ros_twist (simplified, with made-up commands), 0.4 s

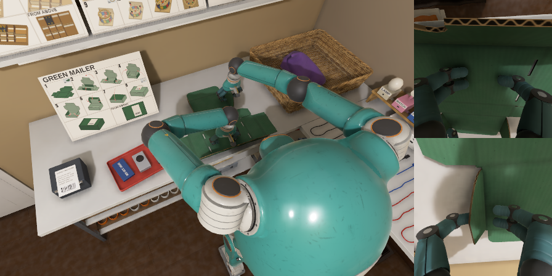R 645 -94 23, 15 1 -99, 1 100 1, 31, tips 0 -25 130, 12 23 130, -12 23 131. L 421 31 4, 16 -5 -99, 3 100 -4, 46, tips 0 32 129, 12 -31 130, -12 -31 130. Base. Camera -119 346 936, 52 -22 -83, -37 -93 2

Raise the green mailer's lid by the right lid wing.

right_twist: {linear: {x: 0.000, y: 0.000, z: 0.000}, angular: {x: 0.00, y: 0.00, z: 0.00}}
right_gripper: {position: 0.019}
right_thumb: {thumb_x: 0.000, thumb_y: 0.015, thumb_z: -0.001}
right_index: {index_x: 0.000, index_y: -0.019, index_z: -0.001}
right_middle: {middle_x: 0.000, middle_y: -0.018, middle_z: -0.001}
left_twist: {linear: {x: 0.000, y: 0.000, z: 0.000}, angular: {x: 0.00, y: 0.00, z: 0.00}}
left_gripper: {position: 0.063}
left_thumb: {thumb_x: 0.000, thumb_y: 0.000, thumb_z: 0.000}
left_index: {index_x: 0.000, index_y: 0.000, index_z: 0.000}
left_middle: {middle_x: 0.000, middle_y: 0.000, middle_z: 0.000}
cmd_vel: {linear: {x: 0.000, y: 0.000}, angular: {z: 0.000}}
